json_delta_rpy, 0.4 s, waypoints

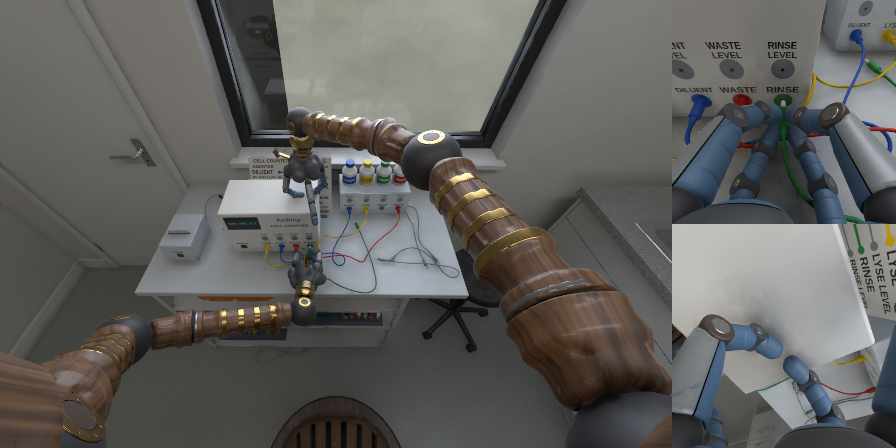R 813 109 1059, -3 3 -100, 27 -96 -3, 9, tips 0 -15 161, 146 0 158, -1 14 160, -146 0 158. L 679 101 878, 93 1 -37, 27 -70 66, 10, tips 0 15 179, 16 -1 179, 0 -14 179, -14 0 179. Base. Head 0 50. Camera 112 1 1744, 64 0 -77, 0 -100 0

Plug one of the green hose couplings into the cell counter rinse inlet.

{"right": {"position": {"x": -0.5, "y": -0.1, "z": -17.9}, "rotation": {"roll": 0.0, "pitch": 0.2, "yaw": 0.1}, "grip": 0.00, "thumb": {"thumb_x": 0.0, "thumb_y": 12.5, "thumb_z": -8.4}, "index": {"index_x": -10.0, "index_y": 0.0, "index_z": 7.7}, "middle": {"middle_x": 0.8, "middle_y": -18.9, "middle_z": -13.8}, "ring": {"ring_x": 10.2, "ring_y": 0.0, "ring_z": 7.7}}, "left": {"position": {"x": 11.1, "y": 0.1, "z": -3.8}, "rotation": {"roll": 0.0, "pitch": 0.0, "yaw": -0.1}, "grip": 0.00, "thumb": {"thumb_x": 0.0, "thumb_y": -10.5, "thumb_z": -6.0}, "index": {"index_x": -15.5, "index_y": 1.0, "index_z": -9.0}, "middle": {"middle_x": 0.0, "middle_y": 15.0, "middle_z": -8.0}, "ring": {"ring_x": 15.0, "ring_y": 0.0, "ring_z": -8.0}}}
